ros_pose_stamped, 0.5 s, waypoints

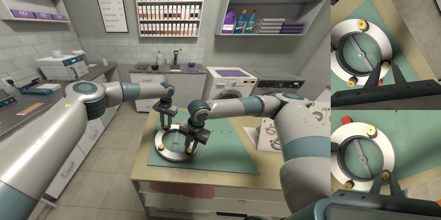R 434 -234 905, 0 0 -100, -77 -64 0, 24. L 635 -159 904, 0 0 -100, 71 71 0, 37. Base. Camera 141 -25 1419, 78 -20 -60, -26 -97 0
right_pose: {position: {x: 0.4344, y: -0.2342, z: 0.9054}, orientation: {x: -0.906, y: 0.423, z: -0.001, w: 0.001}}
right_gripper: {position: 0.0241}
left_pose: {position: {x: 0.6354, y: -0.1591, z: 0.9040}, orientation: {x: -0.383, y: -0.924, z: 0.000, w: 0.002}}
left_gripper: {position: 0.0370}
base: {forward: 0.0000, left: 0.0000, turn_left: 0.000}

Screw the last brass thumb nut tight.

right_pose: {position: {x: 0.4346, y: -0.2340, z: 0.9052}, orientation: {x: -0.817, y: 0.576, z: 0.000, w: 0.001}}
right_gripper: {position: 0.0345}
left_pose: {position: {x: 0.6349, y: -0.1587, z: 0.9047}, orientation: {x: -0.488, y: -0.873, z: -0.001, w: 0.000}}
left_gripper: {position: 0.0009}
base: {forward: -0.0001, left: 0.0000, turn_left: 0.000}
